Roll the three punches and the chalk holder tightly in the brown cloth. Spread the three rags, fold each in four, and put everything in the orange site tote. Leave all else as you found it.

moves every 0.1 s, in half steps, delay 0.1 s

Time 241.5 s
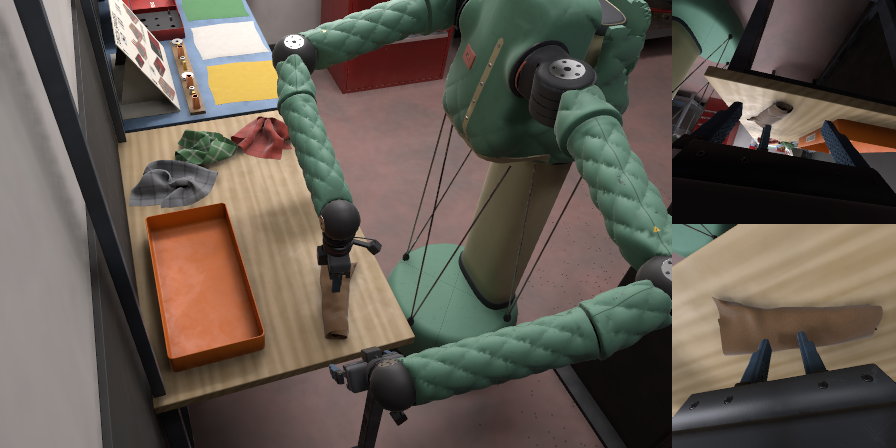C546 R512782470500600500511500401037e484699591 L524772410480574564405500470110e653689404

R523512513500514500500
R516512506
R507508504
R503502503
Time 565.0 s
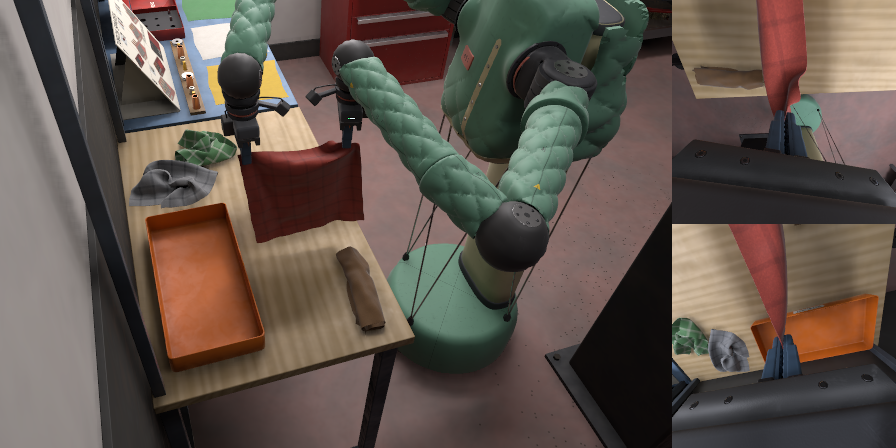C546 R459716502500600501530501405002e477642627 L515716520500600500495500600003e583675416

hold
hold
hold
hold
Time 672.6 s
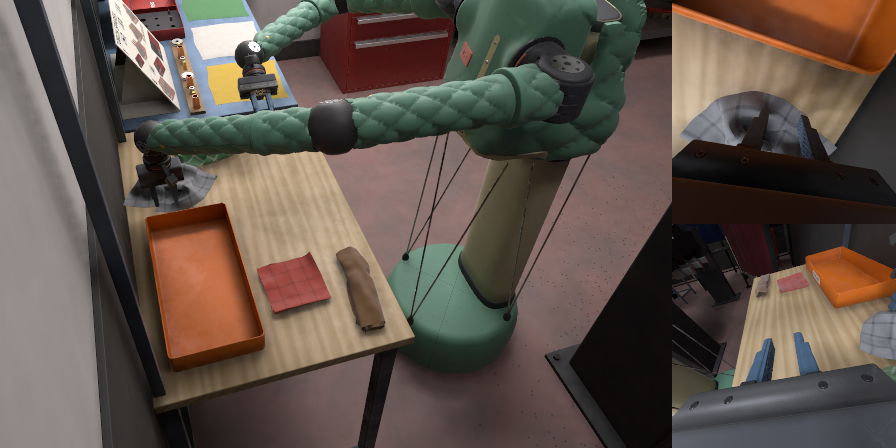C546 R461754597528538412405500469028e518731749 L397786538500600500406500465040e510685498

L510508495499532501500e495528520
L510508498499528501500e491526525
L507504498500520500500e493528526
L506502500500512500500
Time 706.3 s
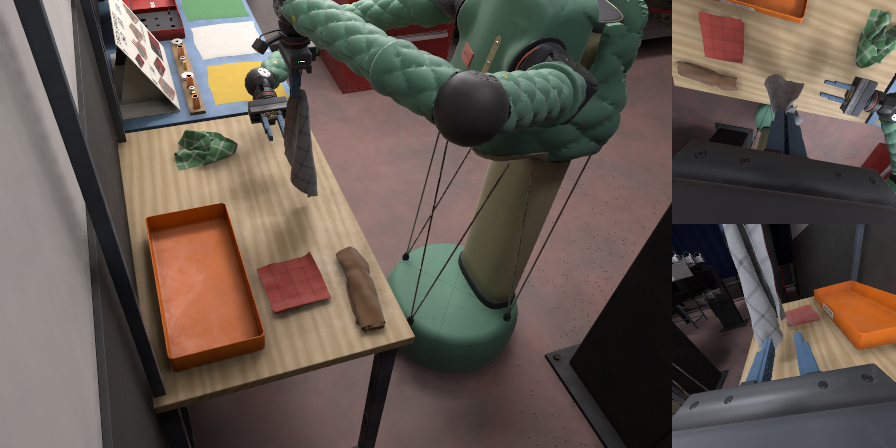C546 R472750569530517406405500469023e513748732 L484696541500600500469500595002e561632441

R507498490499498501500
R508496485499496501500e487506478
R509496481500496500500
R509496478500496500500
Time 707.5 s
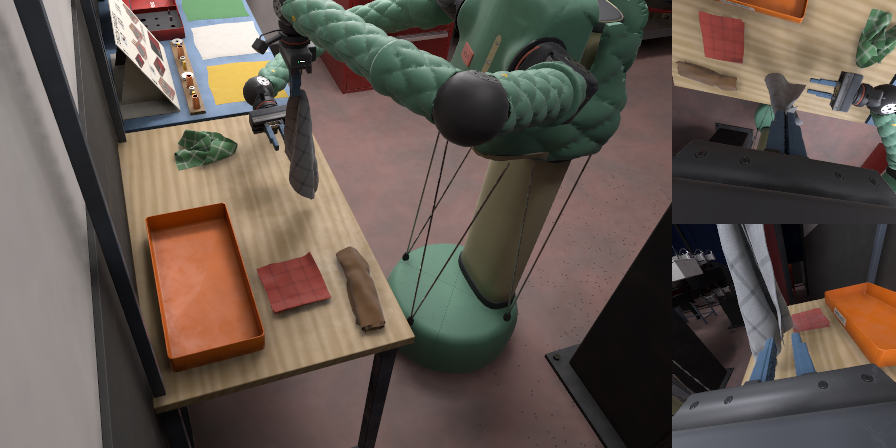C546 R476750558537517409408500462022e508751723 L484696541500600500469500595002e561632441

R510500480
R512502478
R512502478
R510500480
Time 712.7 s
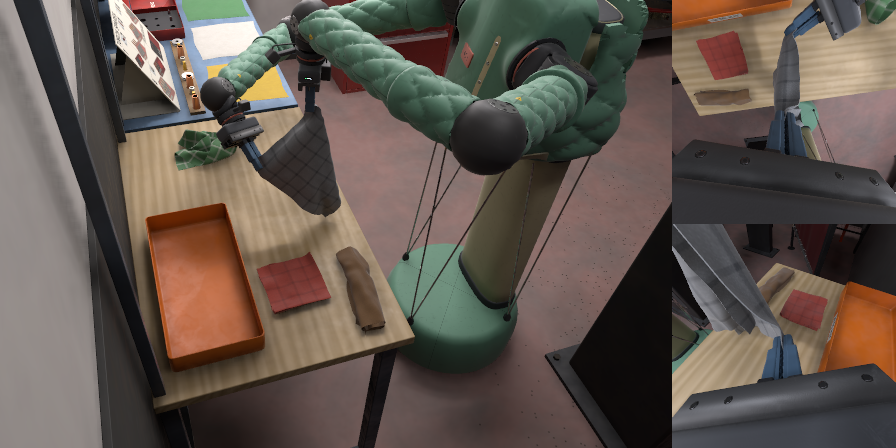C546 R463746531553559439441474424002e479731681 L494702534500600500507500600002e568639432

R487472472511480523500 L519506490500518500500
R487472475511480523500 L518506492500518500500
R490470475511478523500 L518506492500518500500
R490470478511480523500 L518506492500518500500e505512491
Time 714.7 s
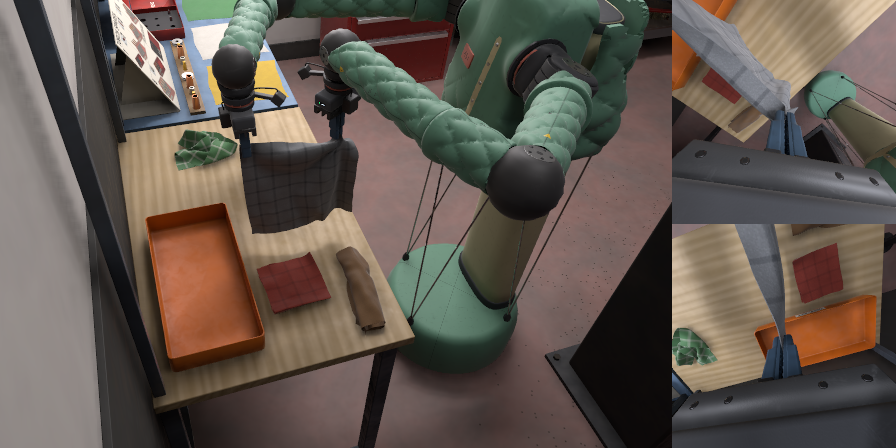C546 R459714506504600497527496404002e469678633 L509711522500600501564499576002e583649420

R504490501 L504498501499504499500
hold
hold
hold
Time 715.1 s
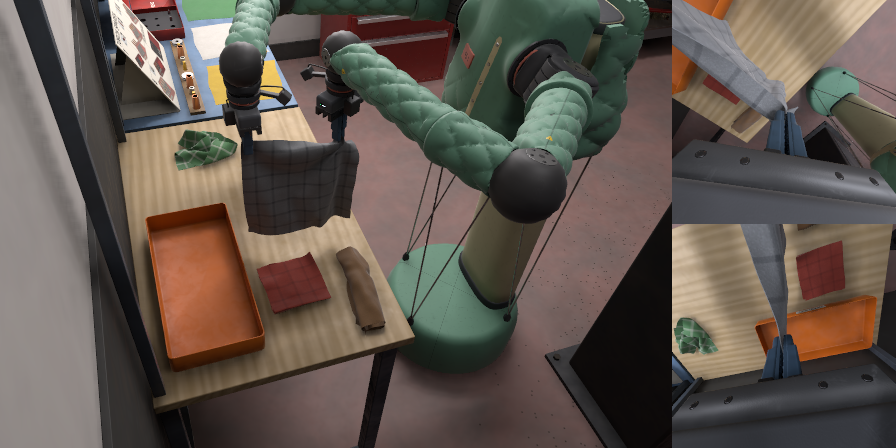C546 R459712505500600500530500405002e470675631 L510712521501600500567499574002e583650420

hold
hold
hold
hold
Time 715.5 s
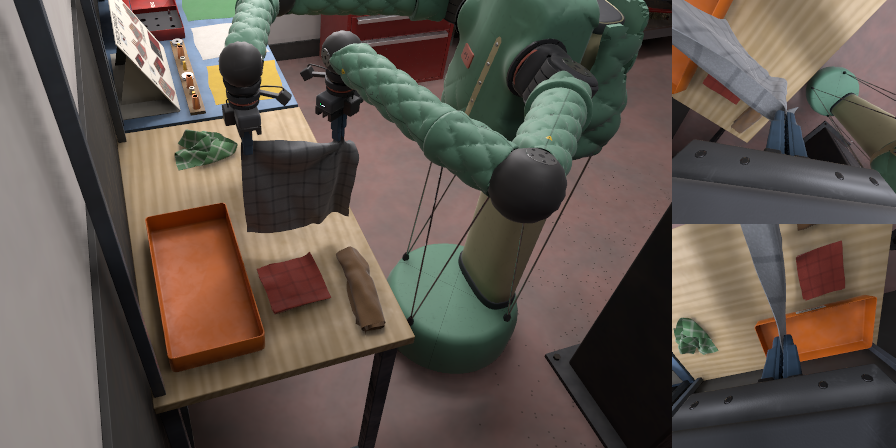C546 R459712505500600500530500405002e470675631 L510712521501600500567499574002e583650420

hold
hold
L502498504
R503496505 L500498508
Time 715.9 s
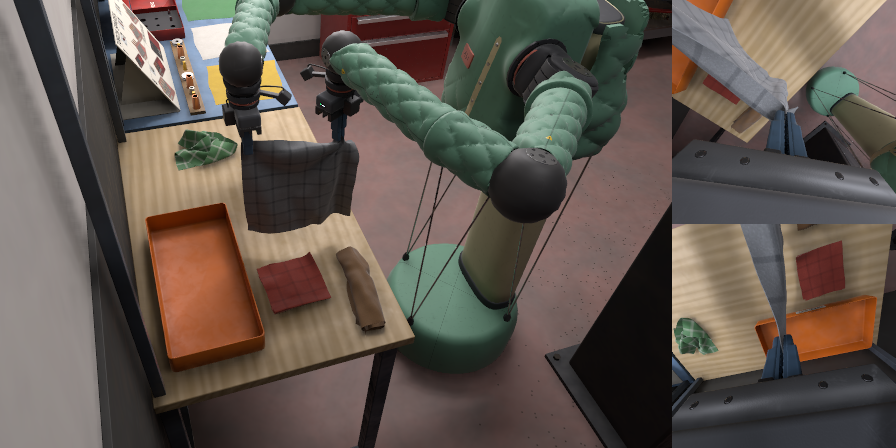C546 R459712505500600500530500405002e470675631 L510712521501600500567499574002e583650420

R502496507
hold
L502496504
hold
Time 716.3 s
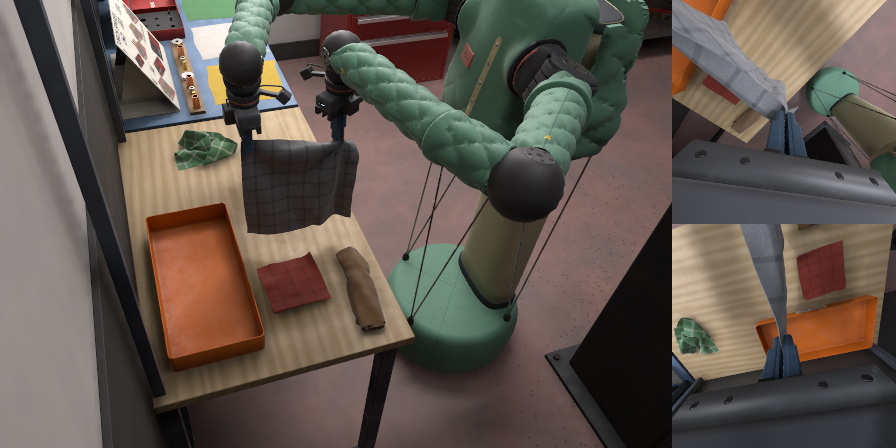C546 R459712506500600500530500405002e469675631 L510712522501600500567499574002e583650420

hold
hold
hold
hold
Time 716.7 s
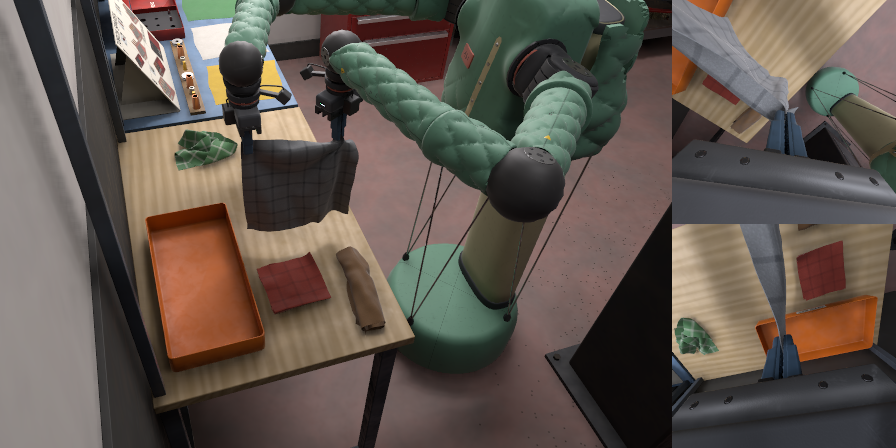C546 R459712506500600500530500405002e470675631 L510712522501600500567499574002e583650420

hold
hold
hold
hold
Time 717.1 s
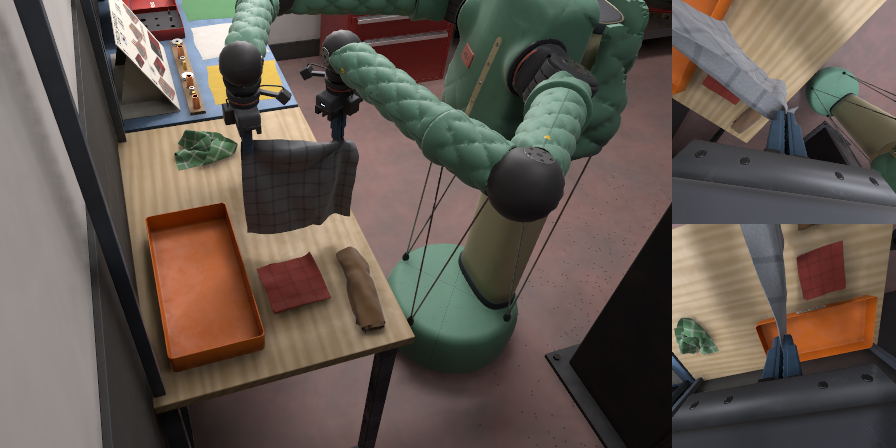C546 R459712506500600500530500405002e469675631 L510712522501600500567499574002e583650420

hold
hold
hold
hold
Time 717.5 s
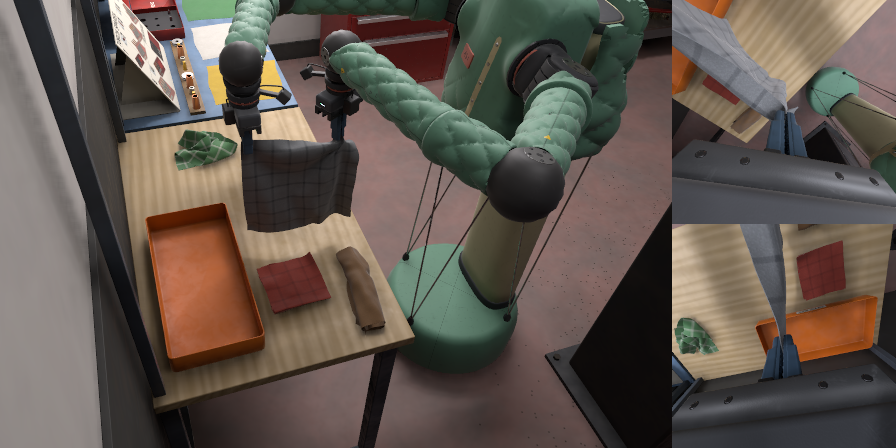C546 R459712506500600500530500405002e469675631 L510712522501600500567499574002e583650420

hold
hold
hold
hold
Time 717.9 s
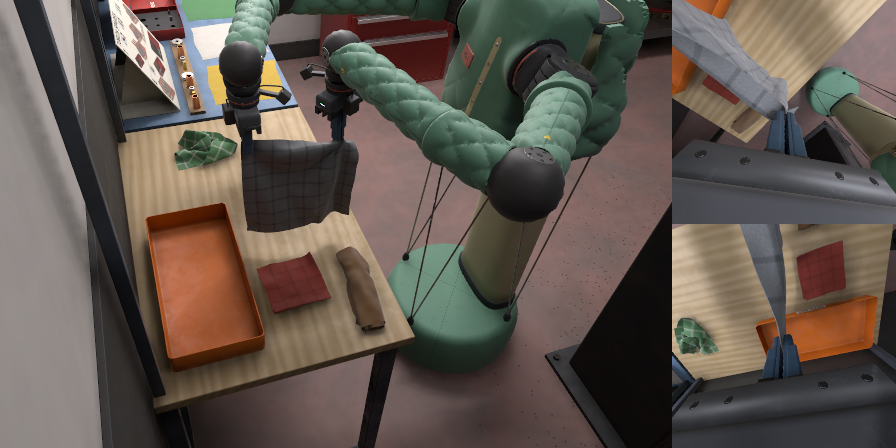C546 R459712506500600500530500405002e469675631 L510712522501600500567499574002e583650420

hold
hold
hold
hold
hold
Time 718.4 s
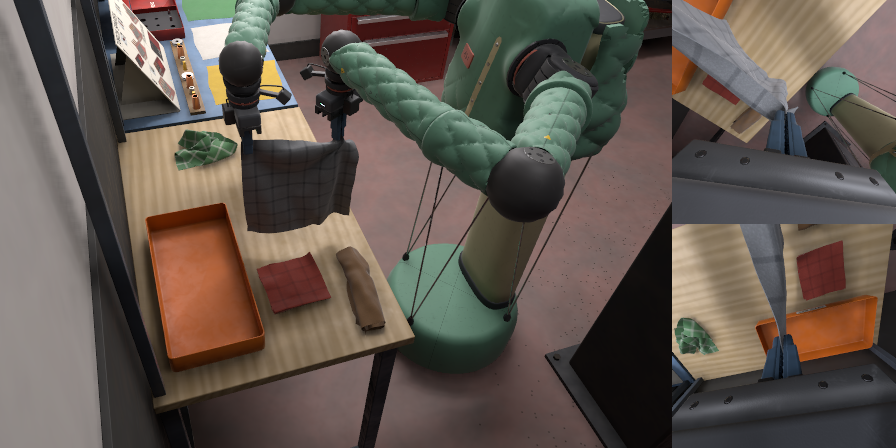C546 R459712506500600500530500405002e469675631 L510712522501600500567499574002e583650420

hold
hold
hold
R502502507 L500502508
R501508511499498501500 L499508513
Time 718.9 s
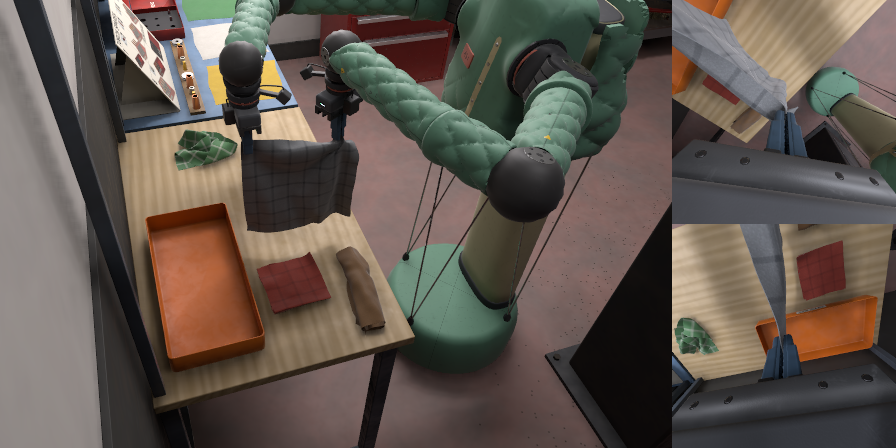C546 R459712506500600500530500405002e469675631 L510712522501600500567499574002e583650420

R495516517497498500500 L497516519499502501500
R494522522496500499500 L496522523
R493528526496500499500 L493528529e468514512
R492532527496500499500 L493530532e465512515
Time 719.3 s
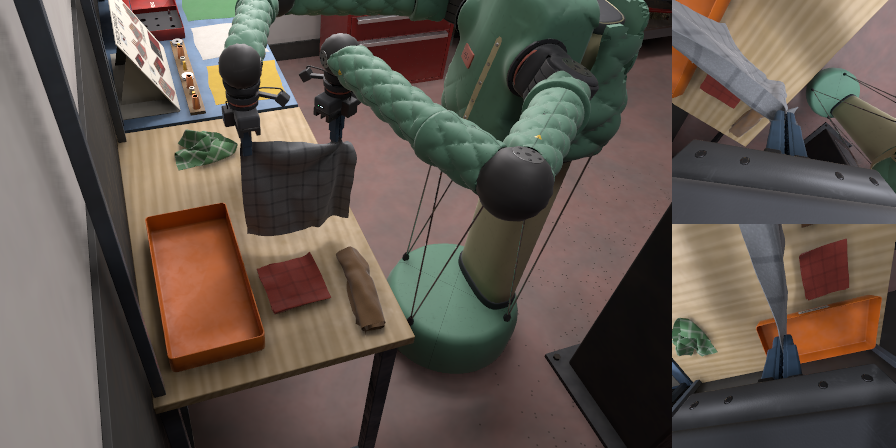C546 R458716509500600498531498405002e469678635 L509716526500600500568500573002e579651422

R492530530 L492530533500502503500e465514515
R492528530496500499500 L493528532e466514517
R492526533 L493528534e461516519
R491526534496500499500 L494526537500502500500
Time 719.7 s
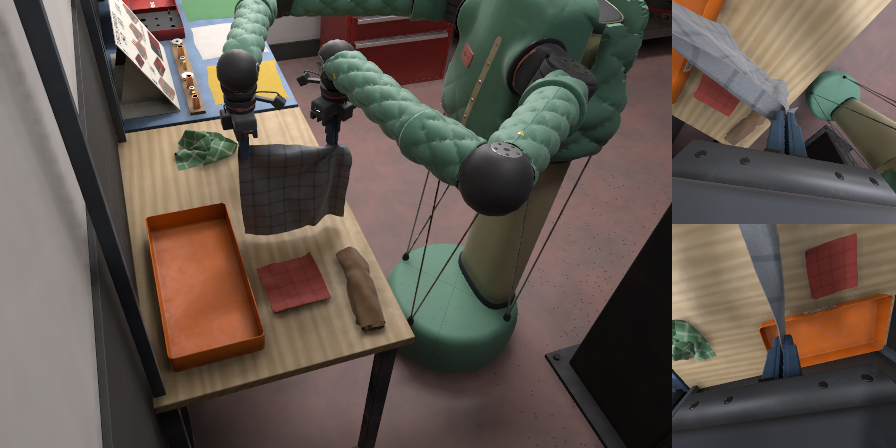C546 R456723515501600495531495405002e468682642 L507723532499600500568501573002e573652425

R489526536 L491526537500504500500
R491528534496500499500 L491526537
R491528534 L492526536500502500500
R490524532 L493526534500502500500
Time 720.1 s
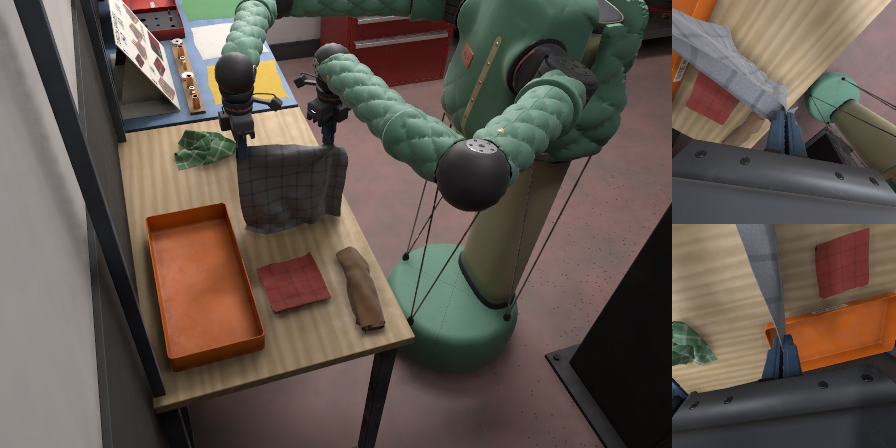C546 R454729522502600492531492405002e467687650 L505729539500600500570500572002e565654429

R492526533499500499500 L493528534500504500500
R493528532496498499500 L492528533e463518523
R490530532 L492530533e463520523
R490528532 L492530533500502500500e463518526
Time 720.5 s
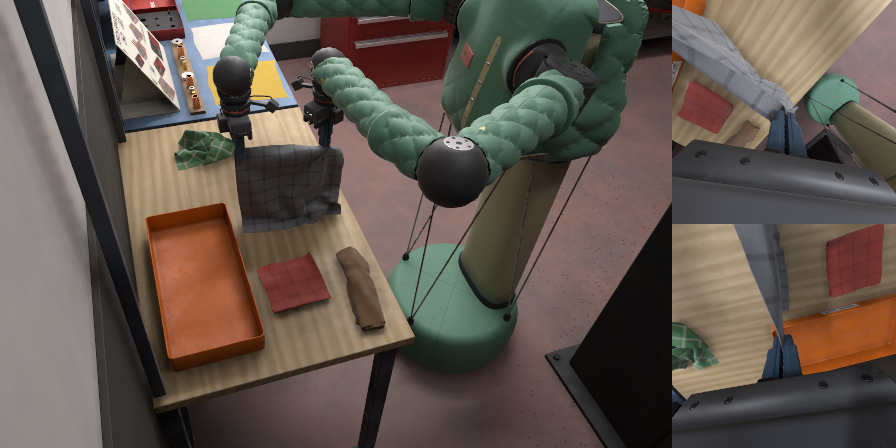C546 R451736528503600491531490405002e468691657 L503736545500600500571500570002e557657434

R492528530499500499500 L495530533501504501500e467524522
R492532530 L495530533e466526526
R492532530497500500500 L493530532500502500500
R493530529497500500500 L493530532500504500500
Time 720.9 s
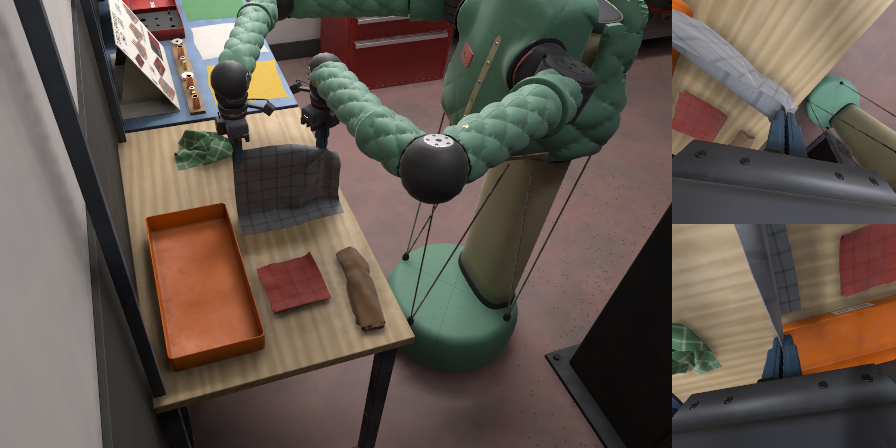C546 R449743534503599490531489406002e468695663 L501742552499600500572500569002e551660438

R492530530 L492532530
R492532530499500499500 L493532532
R493532529497500500500 L495532530500502500500
R493530529497500500500 L495530530499504501500
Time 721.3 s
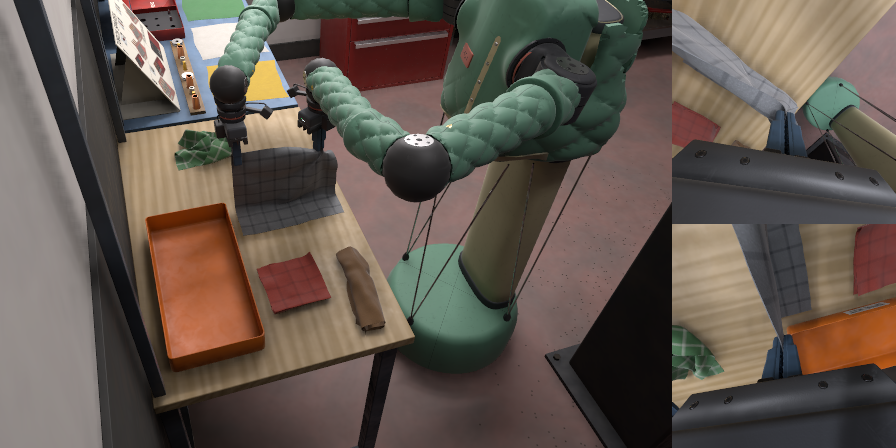C546 R447750540504599488531488406002e469699669 L499750558500600500573500568002e545664444

R494530527497500500500 L493530529500504500500
R494530527 L494530527500504500500e473524524
R495518517 L498518517e482514517
hold
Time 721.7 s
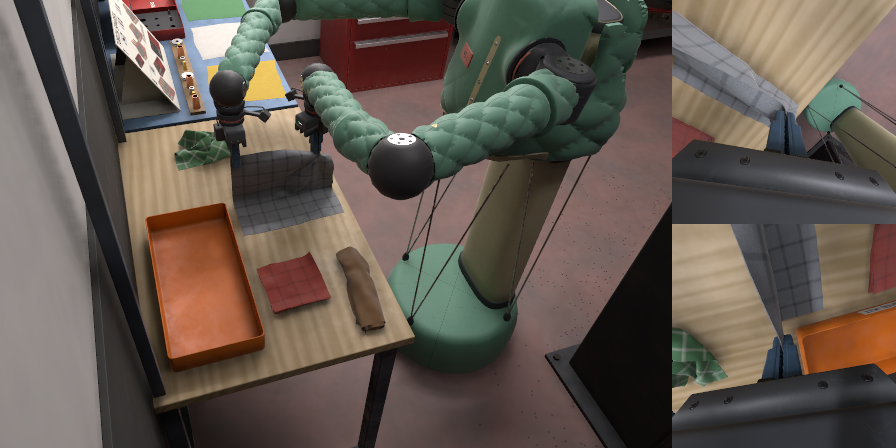C546 R445756545504599487531486406002e471703676 L497756564500600500575500566002e539668449

R503498500500500500500 L503498500
R504496498
hold
hold
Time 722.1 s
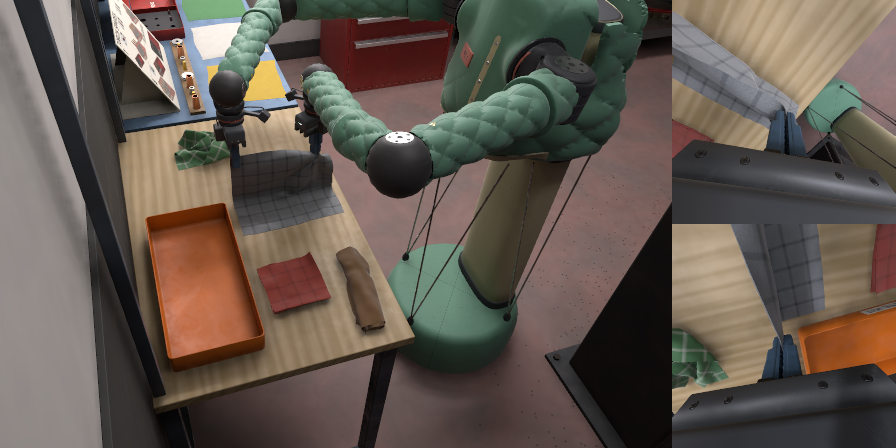C546 R445757546504599487531486406002e471703677 L497757564499600500575500566002e538668450

R501496499 L503498500
R503496497 L503498497
R504496496
hold
hold
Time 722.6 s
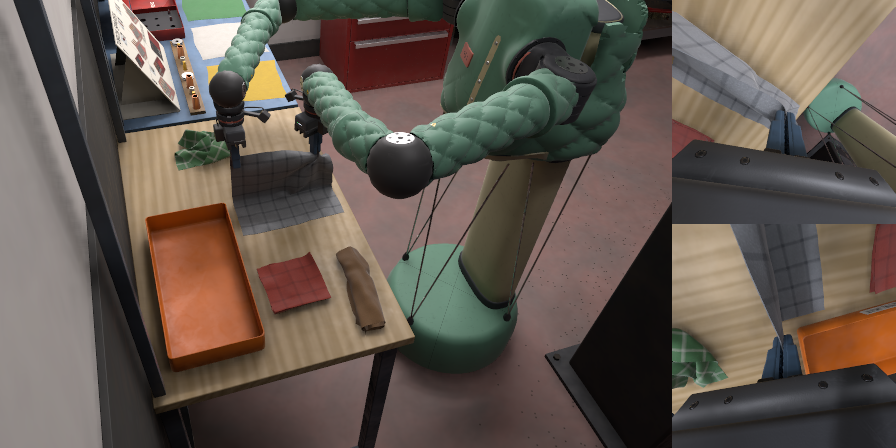C546 R445757545504599487531486406002e471703676 L497757563499600500575500566002e539668449

hold
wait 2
R498512511 L499512510500502500500
R494526522497500500500 L496526523
R493534529 L493534529500504500500
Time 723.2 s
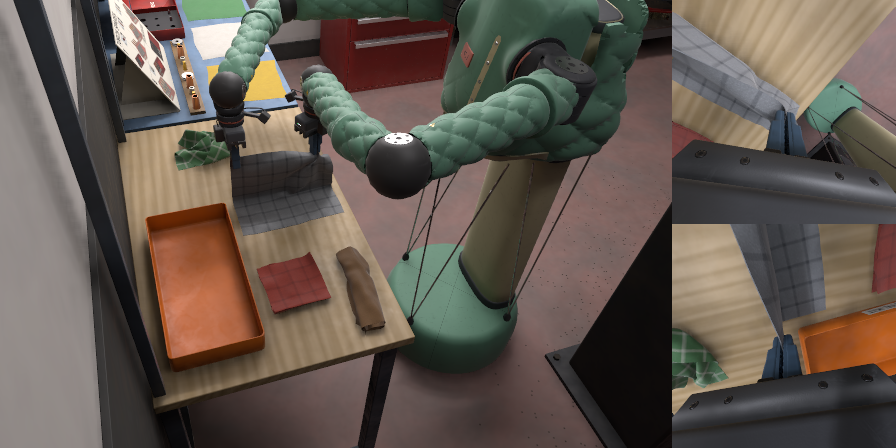C546 R445759546504599487531486406002e471704677 L497759565500600500576500565002e538669450

R493532529 L493532529
R494532527499500499500 L493532529500504500500
R496530526 L494532527500504500500
R494530527497500500500 L494532527
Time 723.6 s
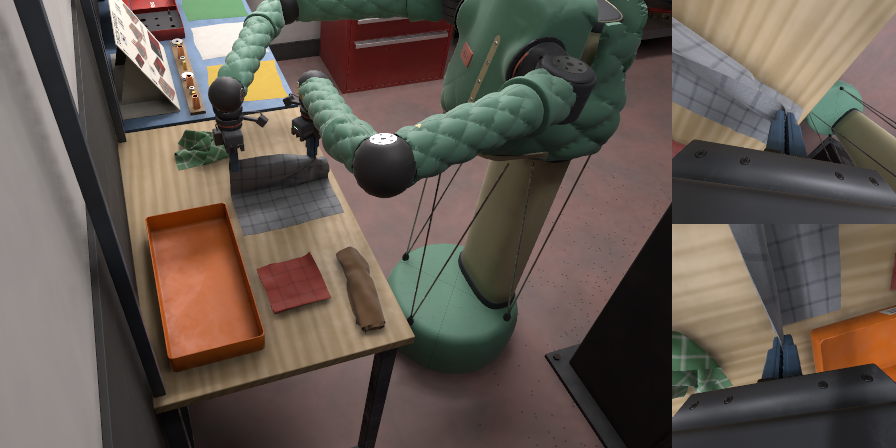C546 R443766552505599485531484406002e473708682 L495766571500600500577500563002e533674456

R493530526497500500500 L494532527501504501500e476524532
R493530526497500500500 L493530529501504501500e478522531
R493530529497500500500 L495530530501506501500e479528529
R493532529 L494530527500506500500
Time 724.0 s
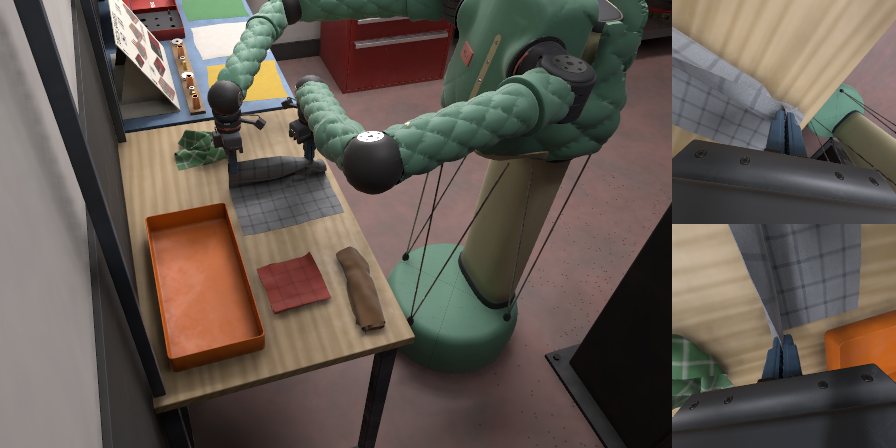C546 R441773558505598483530482406002e475711688 L493773577500600500579500561002e528678462

R493530526497500500500 L493530529499506501500
R494530527497500497500 L493530529500508500500
R495530530497500497500 L493530532501508501500
R493526529497500500500 L492526530501506501500
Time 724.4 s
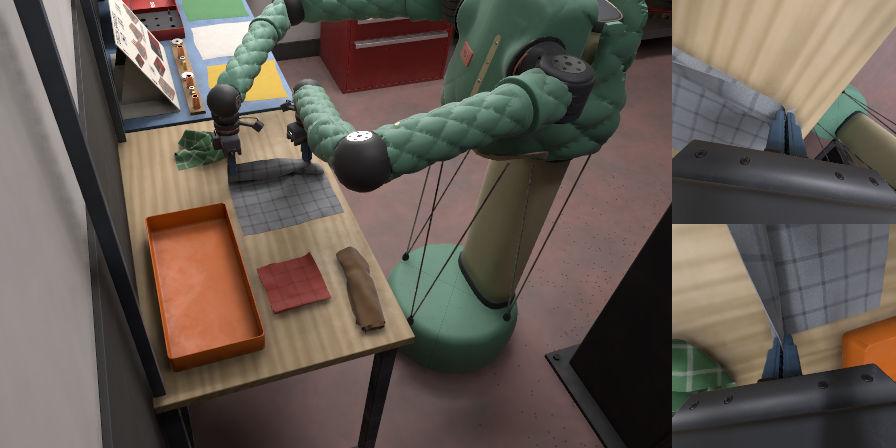C546 R439780564506598481530480407002e477714693 L491780583500600500582500557002e524683468

R492524530497500500500 L493526532500508500500
R492522533496500499500 L492524533500510500500
R492522533496500499500 L491522534500514500500
R490518532496500499500 L491518534501514501500
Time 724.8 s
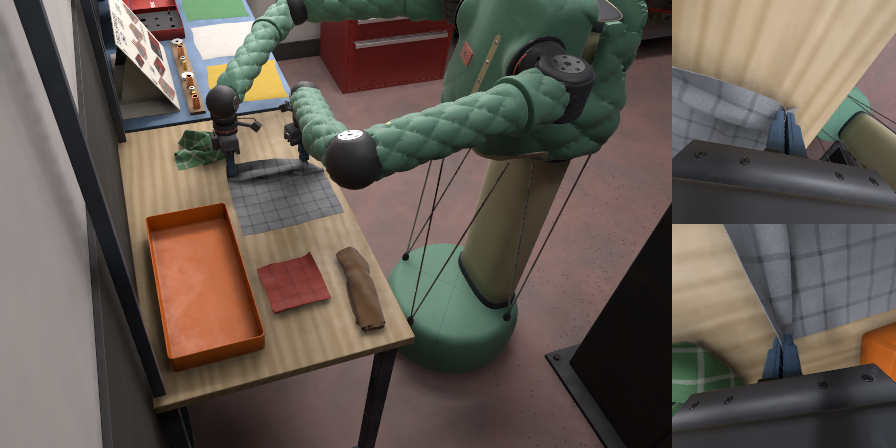C546 R437786571507597479530478407002e480717699 L489786590500600500586500552002e520687475

R492512527496500499500 L493514532501512501500
R496508523496500499500 L496510523499510501500
R498506514 L498504514499508501500
R500500506 L500500506
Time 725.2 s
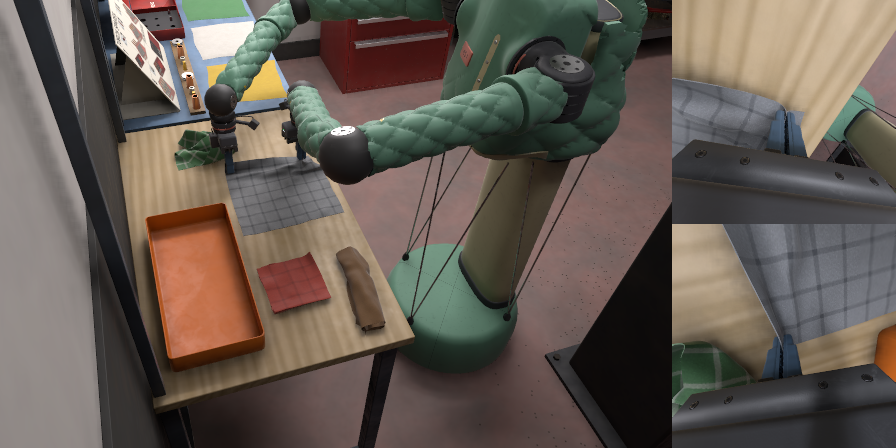C546 R435789577507597476530474408002e482719704 L487789596500600500590501544002e517690481

R503498500 L501498501
hold
hold
hold
hold
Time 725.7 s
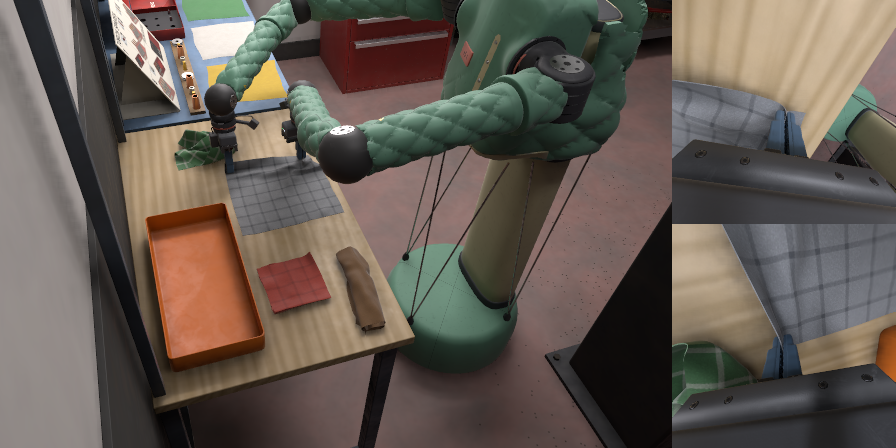C546 R435789577507597476530474408002e483719705 L487789597499600500590501543002e516691482

hold
hold
hold
hold
L503496497
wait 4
L503498500
L503498500500500503500
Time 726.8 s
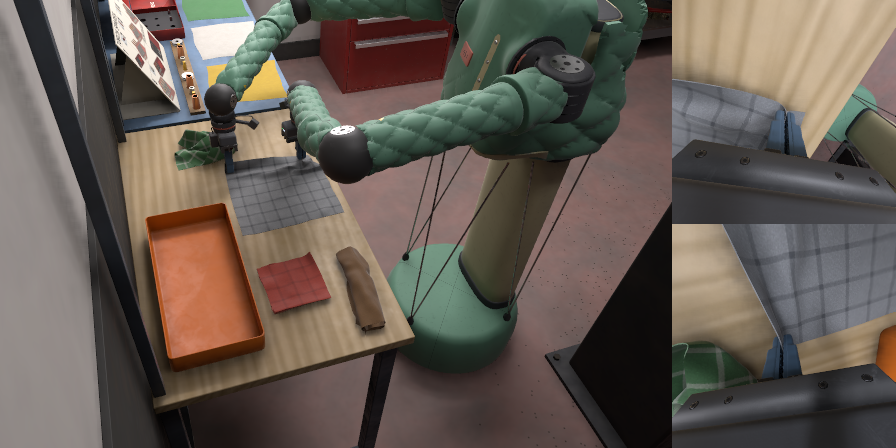C546 R435789577507597475530474408002e483719705 L487789597499600500590501543002e517690482

L503502503499498504500e496502507
Re495502490 L502502504499496507500e494500513
L503504505498496509500
L502502504498498509500
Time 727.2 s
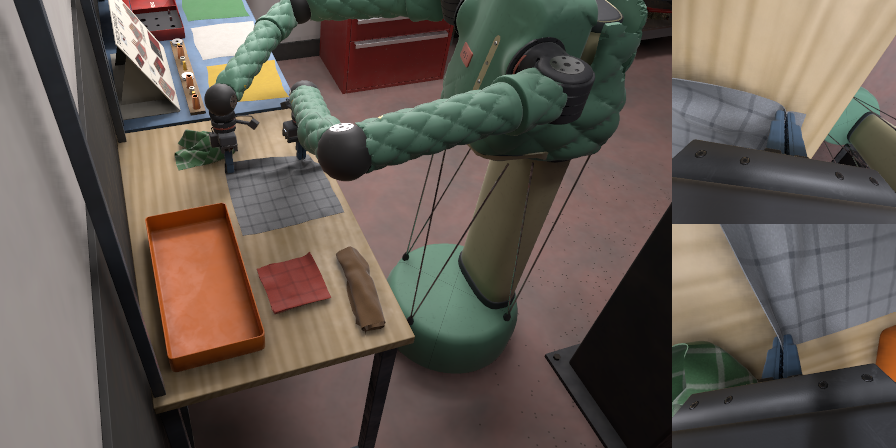C546 R435789577507597475530474408002e482719705 L487790597496600499589504545002e516690483

L503502503497498506500
L503500500
L503500500
hold
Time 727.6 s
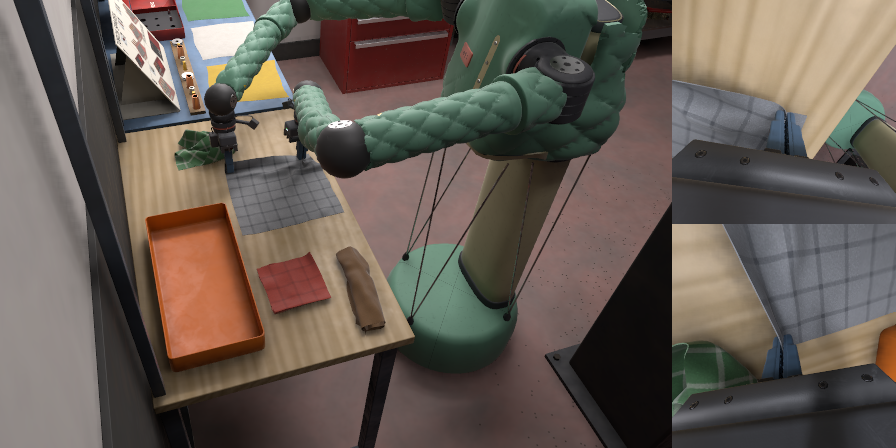C546 R435789577507597476530474408002e482718705 L487791598492600498588508546002e515689485

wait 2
L503498500501500501512
L504498504
L506500508
L508500510
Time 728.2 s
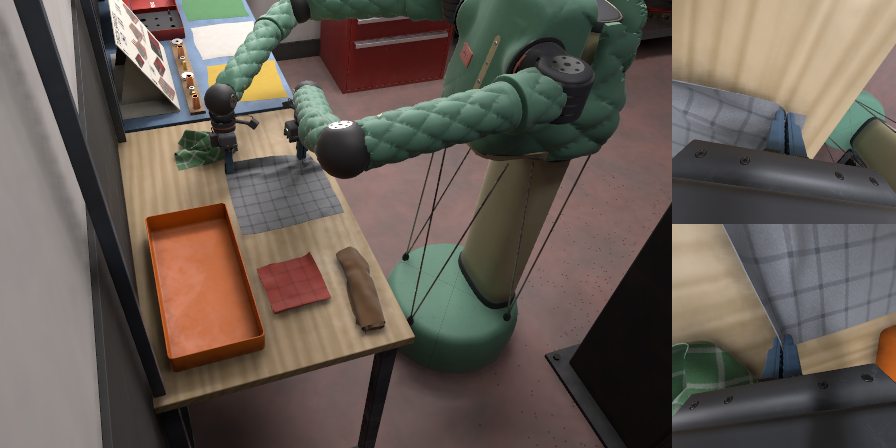C546 R435789577507597476530474408002e482718705 L487791598492600498588508546010e515689485

L508500510
hold
hold
hold
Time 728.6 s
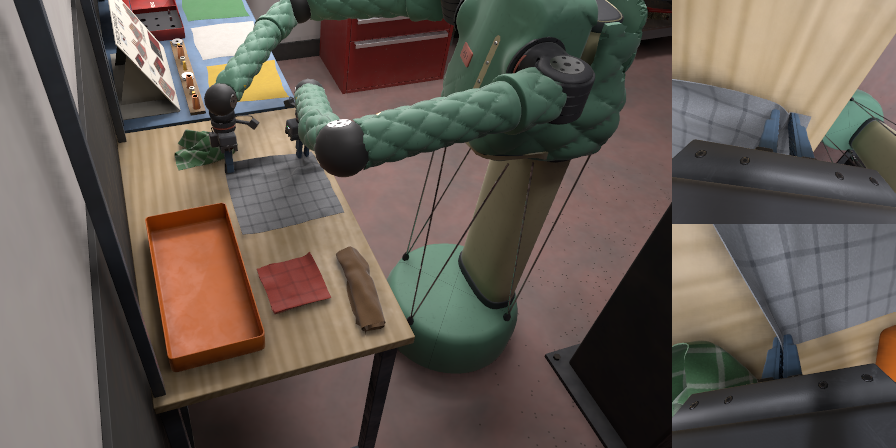C546 R435789577507597476530474408002e482718705 L487791600492600498588508546014e515690486

hold
L504500501500500500513
L506500505
L506500508
L506500508
L507500507
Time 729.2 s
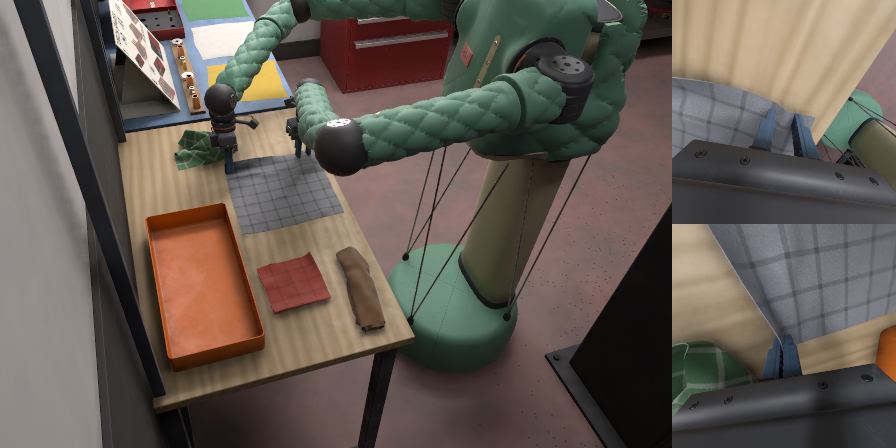C546 R435789577507597476530474408002e482718705 L488791601492600498588508546027e514690487

hold
L503500500
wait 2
R501500501
hold
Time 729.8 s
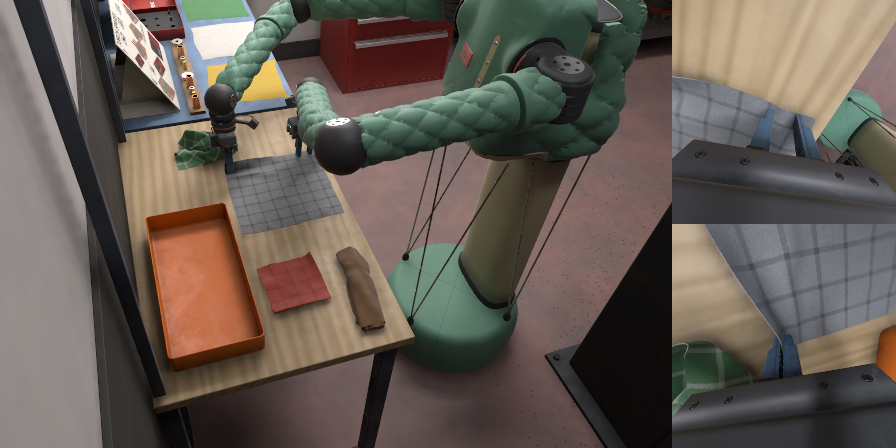C546 R435789577507597476530474408002e482718705 L488791602492600498588508546027e514690488

R500502503
R499502504
R499502504
R500502503
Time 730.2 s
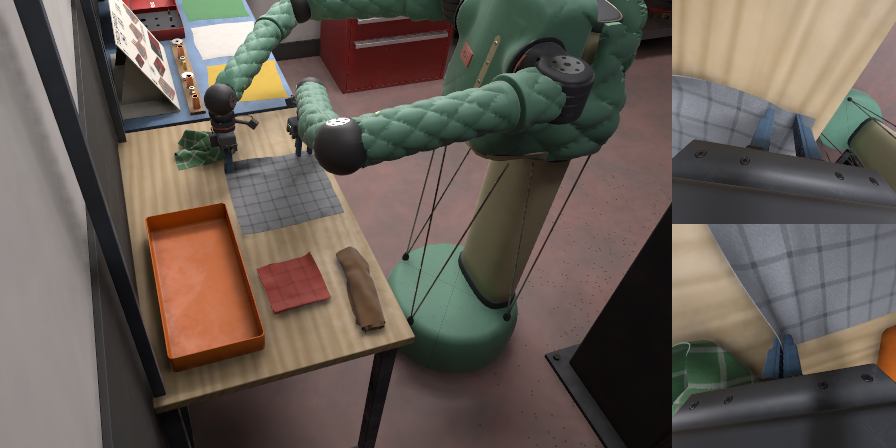C546 R435790578508597475530474408002e482718705 L488791602492600498588508546027e514690488

hold
hold
hold
R503496500500500500500
hold
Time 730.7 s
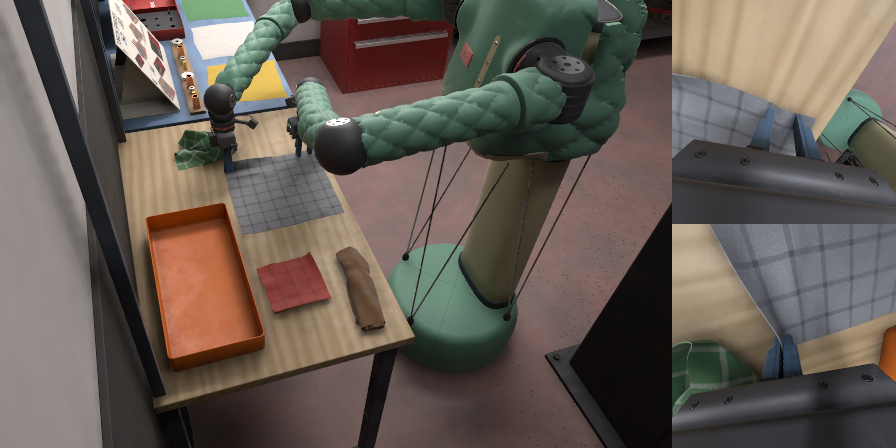C546 R434790578508597475530474408002e483718706 L488791602492600498588508546027e514690488

hold
hold
R501500499501500501512
hold
hold
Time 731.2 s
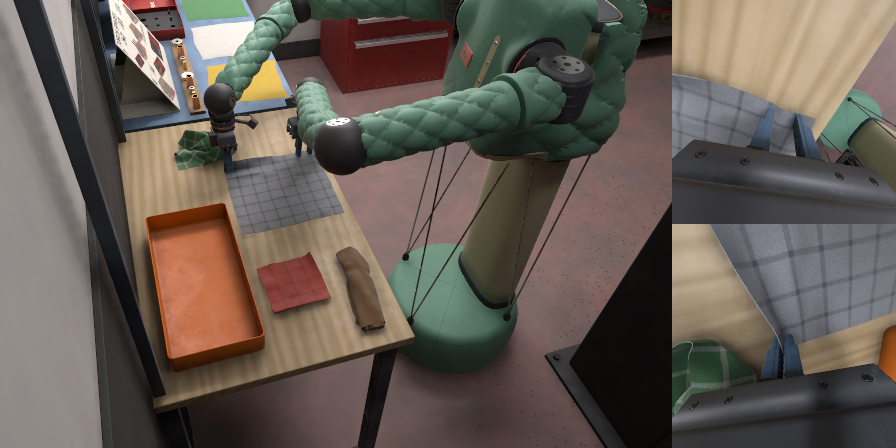C546 R434790578507597475530474408013e483718706 L488791602492600498588508546027e514690488

R504496498500500500500
R504494498
R503496500
R499498501
R499500504
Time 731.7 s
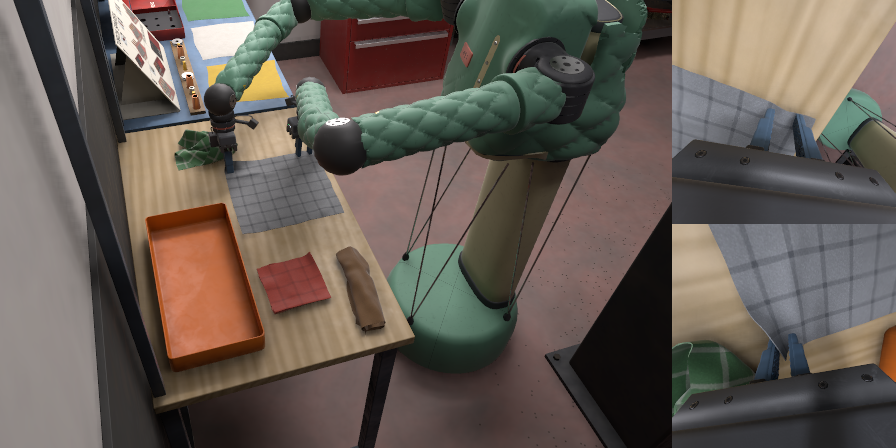C546 R435790578507597475530474408014e483718706 L488791602492600498588508546027e514690488

R499498507
R498498509
R496496510
R498496511
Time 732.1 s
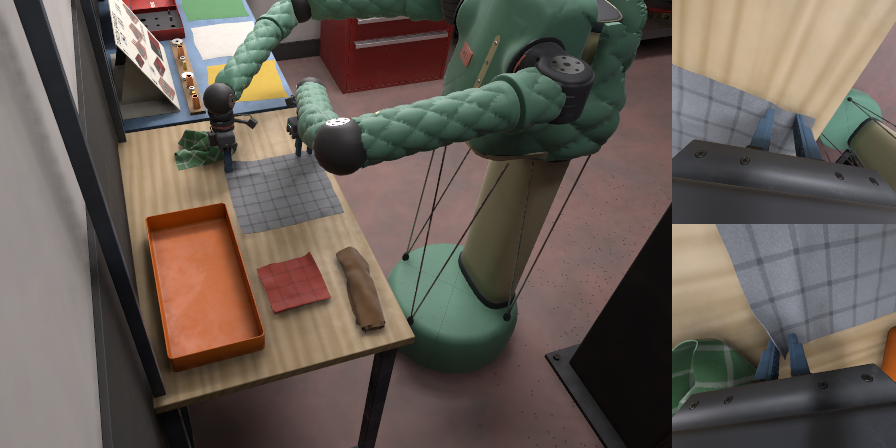C546 R434791580508597475530474408014e483718707 L488791602492600498588508546027e514690488

R498496511
R498496509
R498496509
R499496507
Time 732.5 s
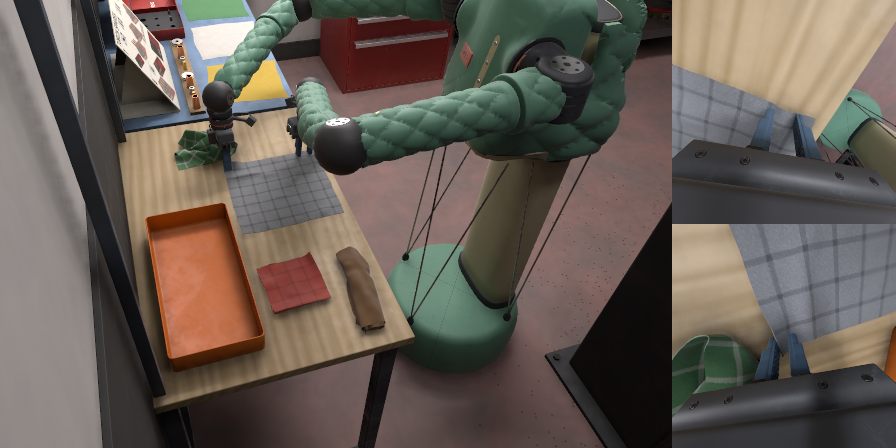C546 R433790582508597475530474408014e484718708 L488791602492600498588508546027e514690488

hold
R501496501
hold
hold
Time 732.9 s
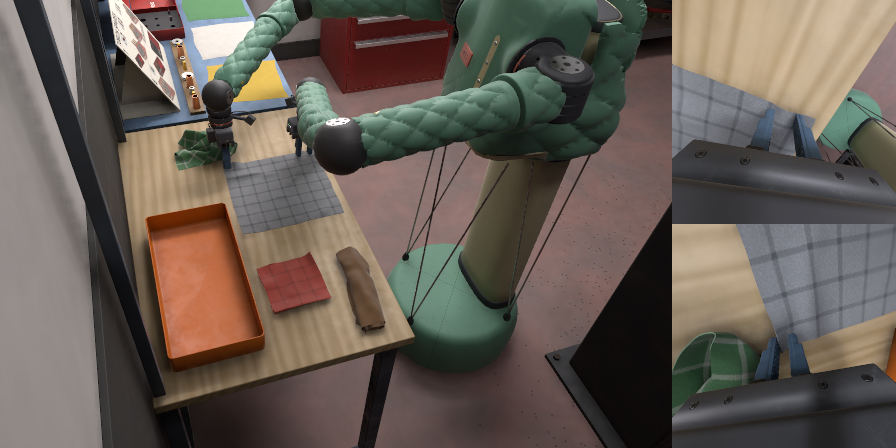C546 R432790583507597475530474408014e484718709 L488791602492600498588508546027e514690488

hold
R503494497 L503498500
R503490500 L503494500
R501480501 L501486499
R503474503501500501500 L503476497
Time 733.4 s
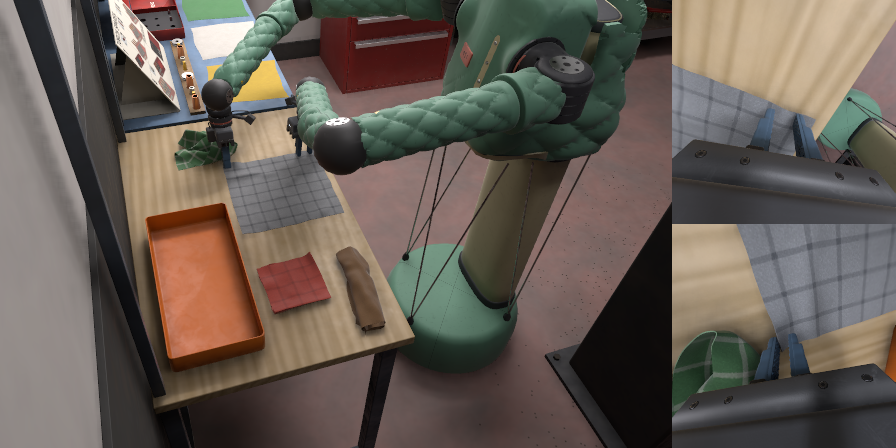C546 R432789584507597475530474408014e484718709 L488790602492600498588508546027e514690488

R503470503 L503472497
R503470503 L503472500
R501476501 L501478499
R501486501 L501486499
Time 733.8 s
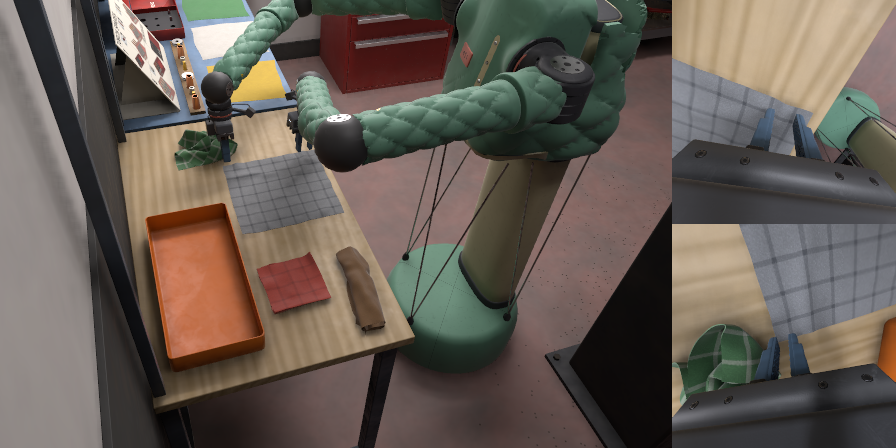C546 R432784584507597476530475408014e484715710 L488785602492600498588508546027e514687487

hold
R501494499 L503496500
hold
hold
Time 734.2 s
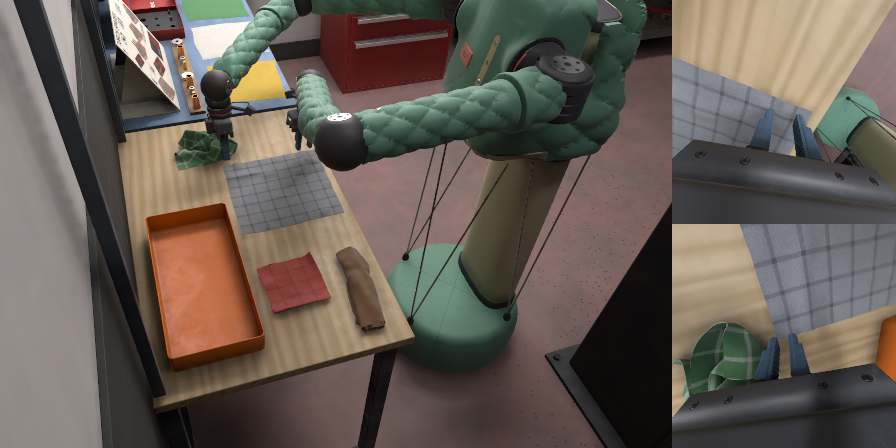C546 R432783584507597476530475408014e484715711 L488784602492600498588508546027e514686487

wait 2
R503496500500500500530 L504496496500496500517
L505494491500490500500
R506494500501504499500 L506492484500482500500
R510492501503510500500 L507488477501472499500
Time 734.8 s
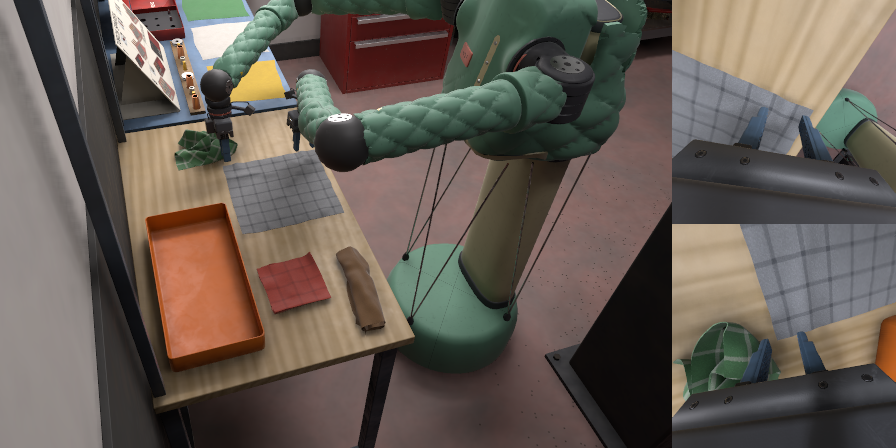C546 R432783585507597476530475408044e484715711 L489784601492600498586508550044e515686486

R513490501504514498500 L508484470501466499500
R513490501504516498500 L510484468501464499500
R514488502504518498500 L510484468501462499500
R516486503505520497500 L510484468501460499500
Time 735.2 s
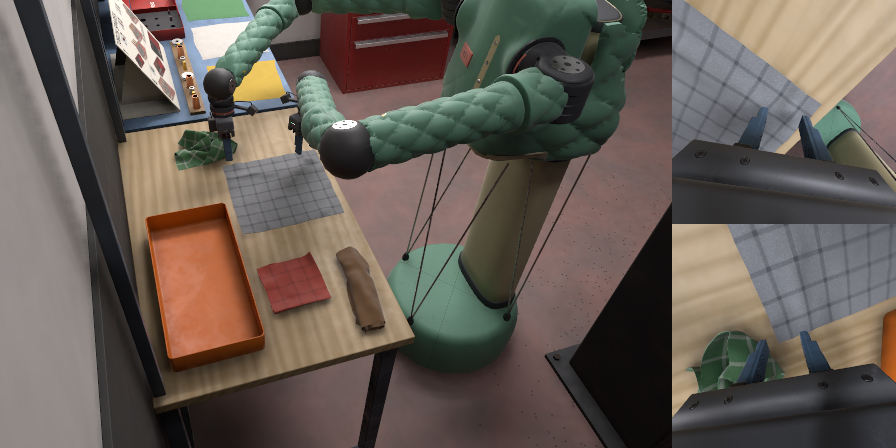C546 R434781585506597478520477405044e484714711 L490781595494600497571506570044e517686481

R516486503505520497500 L508482467501460499500e515500468
R517486502505520497500 L511482467501462499500e515502471
R517488502505520497500 L511484467501462499500e515500471
R517486502505522497500 L511484467503462497500
